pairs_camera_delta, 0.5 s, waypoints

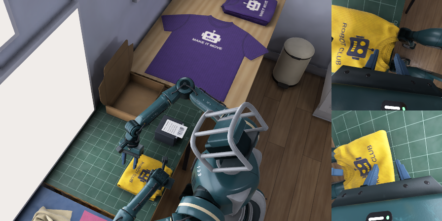R -175 257 1708, -14 85 51, -91 -31 27, 47. L -16 331 1666, 3 27 96, 91 40 -14, 44. Base. Camera 1579, 6 -61 -79

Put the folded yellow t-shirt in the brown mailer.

R: position x=-2 y=+26 z=+30 rotation rx=+0.0 ry=-0.1 rz=+0.2 | L: position x=+1 y=+19 z=+31 rotation rx=+0.1 ry=+0.0 rz=+0.0 | base forward=+0 left=+0 turn_left=+0.0
